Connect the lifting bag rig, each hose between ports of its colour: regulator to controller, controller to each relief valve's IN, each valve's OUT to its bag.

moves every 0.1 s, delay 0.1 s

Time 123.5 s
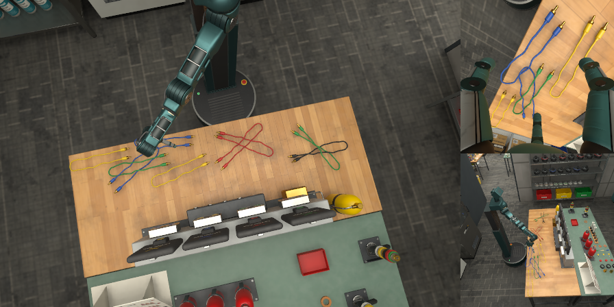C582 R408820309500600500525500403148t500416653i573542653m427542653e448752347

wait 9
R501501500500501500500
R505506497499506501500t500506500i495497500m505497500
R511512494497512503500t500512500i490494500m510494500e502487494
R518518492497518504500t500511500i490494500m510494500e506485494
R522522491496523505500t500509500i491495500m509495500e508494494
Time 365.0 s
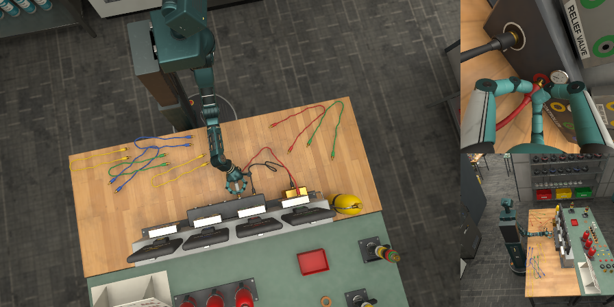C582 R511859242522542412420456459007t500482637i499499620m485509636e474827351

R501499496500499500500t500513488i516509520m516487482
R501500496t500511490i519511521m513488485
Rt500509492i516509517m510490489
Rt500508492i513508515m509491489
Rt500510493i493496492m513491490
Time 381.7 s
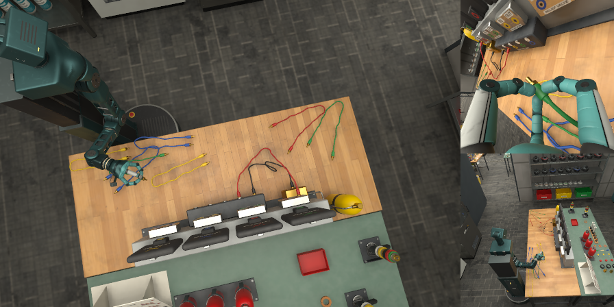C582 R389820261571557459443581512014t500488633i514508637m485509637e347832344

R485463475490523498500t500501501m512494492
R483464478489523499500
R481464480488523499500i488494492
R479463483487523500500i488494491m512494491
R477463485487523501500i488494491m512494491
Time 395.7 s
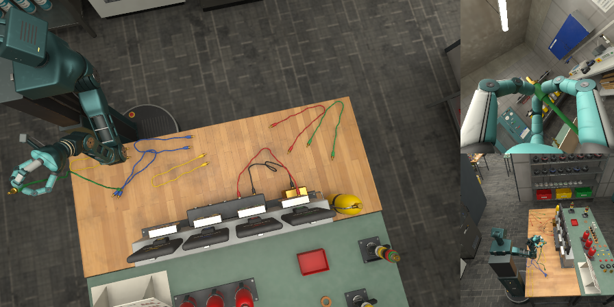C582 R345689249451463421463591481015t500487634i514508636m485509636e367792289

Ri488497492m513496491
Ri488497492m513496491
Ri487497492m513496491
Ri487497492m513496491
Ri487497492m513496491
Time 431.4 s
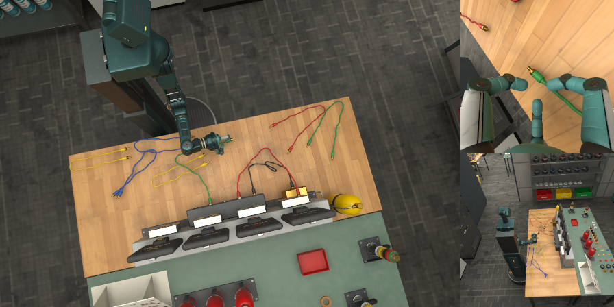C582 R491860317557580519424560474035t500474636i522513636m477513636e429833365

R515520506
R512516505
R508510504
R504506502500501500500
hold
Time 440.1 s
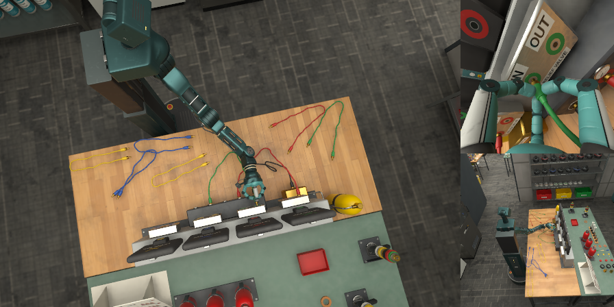C582 R532833235517541410491591540014t500489631i515508634m485509634e473808336

Rt500511493i477487479m523487479
R500498500t500516487i472484469m528484469
R500498499
R500499497
R500499496t500514488i473484471m528484471
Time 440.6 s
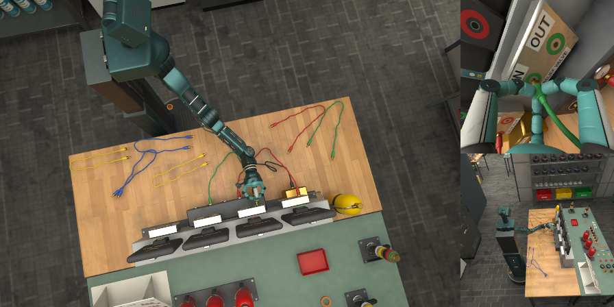C582 R532833235517541411491591540013t500489632i515509634m485509634e473808336

R501499495t500514489i473485472m527485472
R501499494t500513490i473485473
R501499494i474485473m526485473
Rt500512491i474486474m526486474
Ri474486475
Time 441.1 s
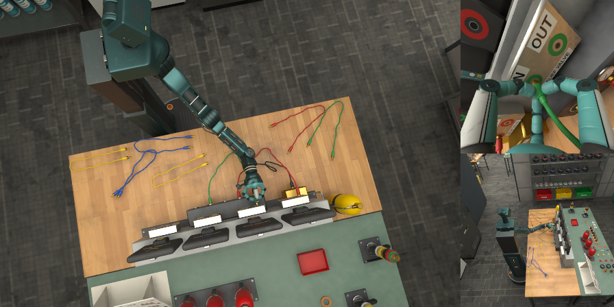C582 R532833234517541411491591540013t500489632i515509634m485509634e474806335

Rm526486474
Rm526486474
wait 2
R500500499t500506496i485492489m515492489
R500500501t500501500i499500500m501500500
Rt500499500i501500500m499500500
R500500501t500498500i501501500m499501500
R499501505498499500500t500496500i502501500m498501500
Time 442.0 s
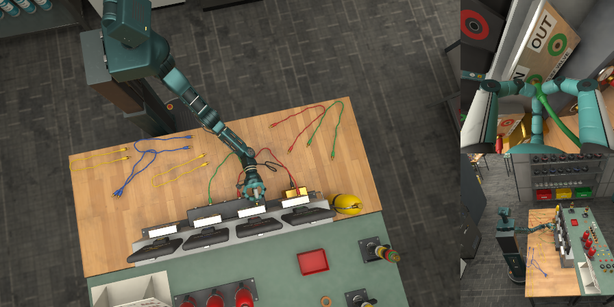C582 R532833234517541410491591540014t500489632i515509635m484509635e474806335

R498501509496499499500t500496500i502501500m498501500
R497502510494499498500t500492502i505503500m495503500
R497500510494499498500t500492503i504502501m496502501
R498501506t500493503m498501501
R499500502t500496502
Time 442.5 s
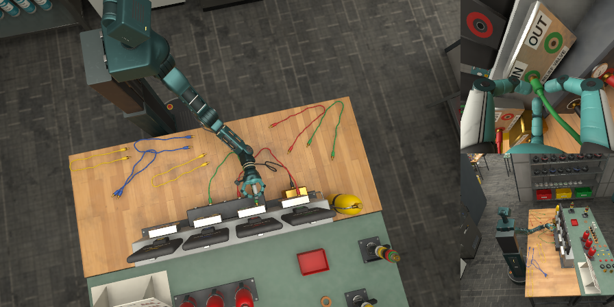C582 R531833238520534408493594533027t500481634i520511635m480512635e471810338

Rt500498502i500500501m500500501
hold
Rt500503501i498499501m502499501
Rt500505500i496498500m504498500
Rt500505500i496497500m505497500
Rt500504500i495497500m505497500
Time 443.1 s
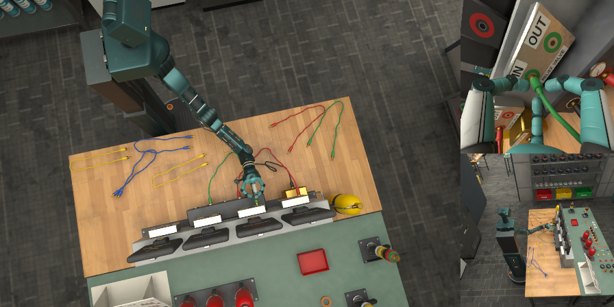C582 R531833238520533408493594532027t500479637i519511637m481511637e471811339

Rt500503500i496497500m505497500
Rt500503500i496497500m505497500
Rt500504500i495497500m505497500
Rt500504500m505497500
Rt500504500i495497500m505497500
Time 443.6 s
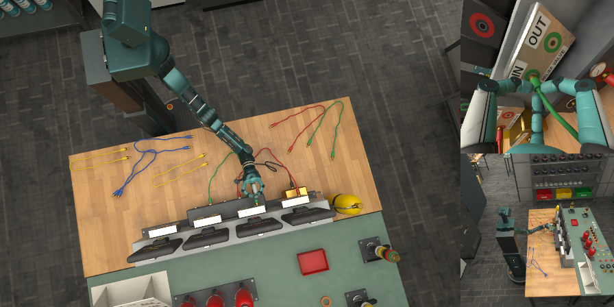C582 R531833238520533408493594532012t500485637i513507637m488507637e471811339

Rt500504500i495497500m505497499
Rt500505500i495497499m506497499
Rt500505500i499499499m504498499
Rt500505500m502499498
R501500496t500505500
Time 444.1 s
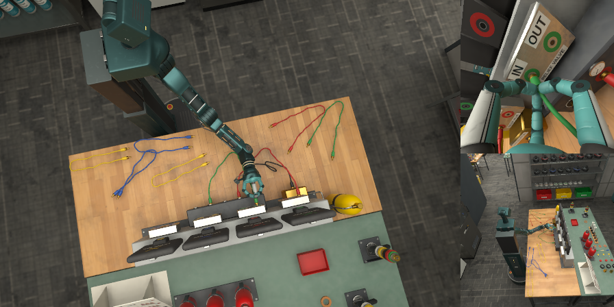C582 R531833239520533408493594532004t500492637i510506638m490506639e471811339

R501500493t500505500
R501500491t500505501
R501501489t500503497i492495494m509495494
R501502487500500500500t500512488i478487480m522487480
R501503485t500519479i470483466m530483465
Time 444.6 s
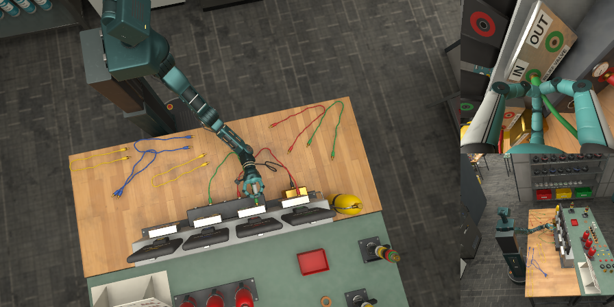C582 R532832238520533408493594532000t500499635i511506636m490506637e472809337

R501503488t500521477i469482463m532482461
R501504490t500521479i470483466m531482465
hold
hold
R501503495501500500500
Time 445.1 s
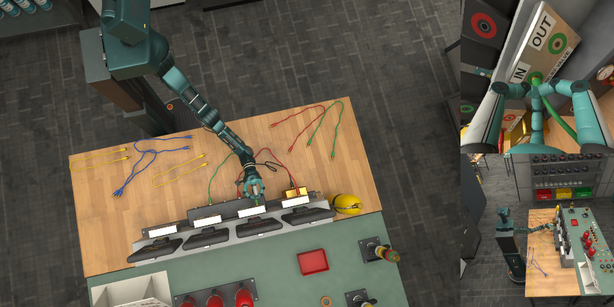C582 R532832236520532407493595531000t500500633i509505634m491505634e474805335

R501501499
R500501501i470483465m531482464
R500501501500500500500t500520477i470483464
Rt500521477m531482463
hold
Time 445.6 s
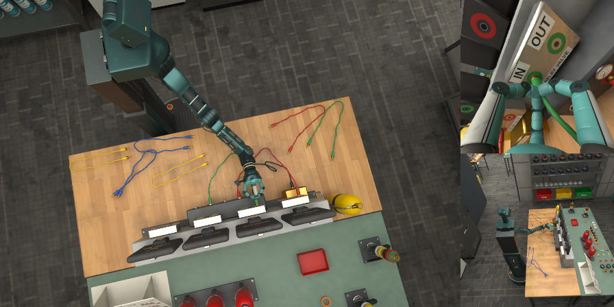C582 R532832237520532407493595532000t500500634i508505634m491505635e472809337

R501500500
hold
hold
Ri471483465
R500500500t500511486i478487477m523487476
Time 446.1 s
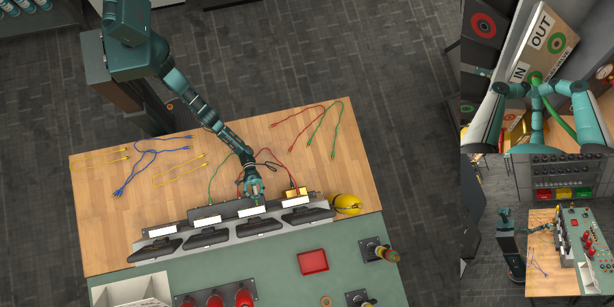C582 R532832237520532407493595531000t500500634i508505634m491505635e473808337

Rt500492498i497498495m504498494
Rt500477502i512507501m488507501
Rt500474503i515509503m485509502
Rt500481504i517510504m484509503
Rt500493501i510506502m493504502
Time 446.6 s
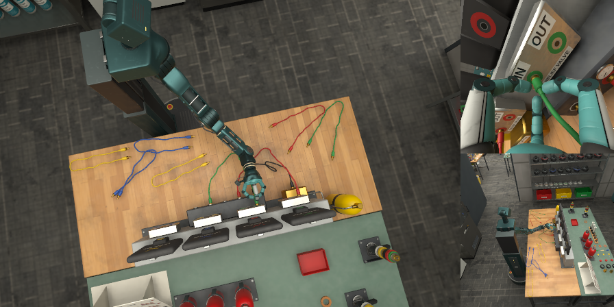C582 R532832237520532408493595532027t500477636i518511635m481511636e473808337

Ri502501500
Rm501499500
Rt500501500
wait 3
R499499502
R497496507
